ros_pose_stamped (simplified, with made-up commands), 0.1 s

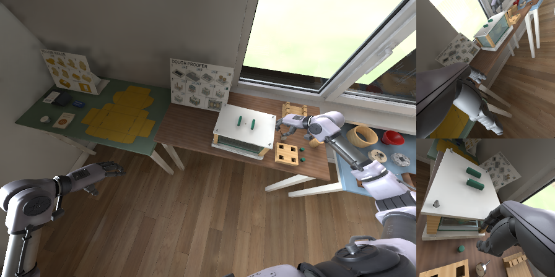R 461 -513 1050, 0 0 -100, 92 39 0, 27, tips 15 26 124, 22 68 125, 5 68 125, -11 40 66, -27 38 59. L 435 339 1114, 0 0 -100, -50 87 0, 96, tips 15 12 123, 26 -105 124, 5 -106 125, -16 -106 122, -40 -102 103. Base. Head -17 63. Camera 220 -19 1703, 43 -13 -89, -30 -95 0
right_pose: {position: {x: 0.4610, y: -0.5125, z: 1.0500}, orientation: {x: -0.550, y: -0.835, z: 0.001, w: 0.000}}
right_gripper: {position: 0.0274}
right_thumb: {thumb_x: 0.0153, thumb_y: 0.0257, thumb_z: 0.1242}
right_index: {index_x: 0.0223, index_y: 0.0678, index_z: 0.1255}
right_middle: {middle_x: 0.0050, middle_y: 0.0684, middle_z: 0.1251}
right_ring: {ring_x: -0.0113, ring_y: 0.0396, ring_z: 0.0658}
right_little: {little_x: -0.0270, little_y: 0.0376, little_z: 0.0592}
left_pose: {position: {x: 0.4349, y: 0.3387, z: 1.1136}, orientation: {x: -0.258, y: 0.966, z: -0.001, w: 0.000}}
left_gripper: {position: 0.0960}
left_thumb: {thumb_x: 0.0150, thumb_y: 0.0120, thumb_z: 0.1231}
left_index: {index_x: 0.0259, index_y: -0.1055, index_z: 0.1244}
left_middle: {middle_x: 0.0050, middle_y: -0.1062, middle_z: 0.1253}
left_ring: {ring_x: -0.0161, ring_y: -0.1063, ring_z: 0.1217}
left_little: {little_x: -0.0397, little_y: -0.1020, little_z: 0.1032}
base: {forward: 0.0000, left: 0.0000, turn_left: 0.000}
head: {pan: -0.301, tilt: 1.100}

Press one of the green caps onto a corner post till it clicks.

right_pose: {position: {x: 0.4582, y: -0.5179, z: 0.9970}, orientation: {x: -0.611, y: -0.792, z: 0.001, w: 0.000}}
right_gripper: {position: 0.0296}
right_thumb: {thumb_x: 0.0146, thumb_y: 0.0248, thumb_z: 0.1247}
right_index: {index_x: 0.0225, index_y: 0.0685, index_z: 0.1259}
right_middle: {middle_x: 0.0050, middle_y: 0.0691, middle_z: 0.1255}
right_ring: {ring_x: -0.0113, ring_y: 0.0394, ring_z: 0.0659}
right_little: {little_x: -0.0271, little_y: 0.0377, little_z: 0.0591}
left_pose: {position: {x: 0.4350, y: 0.3390, z: 1.1138}, orientation: {x: -0.258, y: 0.966, z: -0.001, w: 0.000}}
left_thumb: {thumb_x: 0.0150, thumb_y: 0.0119, thumb_z: 0.1231}
left_index: {index_x: 0.0259, index_y: -0.1054, index_z: 0.1244}
head: {pan: -0.298, tilt: 1.100}
